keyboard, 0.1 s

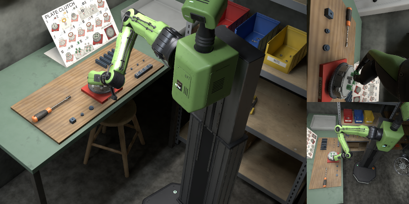R -212 1333 1547, 7 64 77, -100 -1 10, 4, tips 15 35 124, 16 61 125, 7 45 64, -10 42 58. Base. Camera 2317, 3 69 73, 100 -4 0

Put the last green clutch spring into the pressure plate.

> a1 r1 s1 x4
